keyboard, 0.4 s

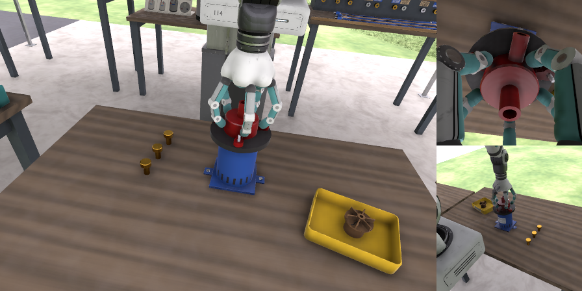R 72 302 500, 0 100 0, 63 0 -78, 76, tips 0 -46 146, 43 -14 147, 27 37 147, -27 38 146, -43 -14 146. Base. Camera 475, 4 60 80, 100 -7 0

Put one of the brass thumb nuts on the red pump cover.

> d1 r2 z4 middle -1 0 0 ring 0 -1 0
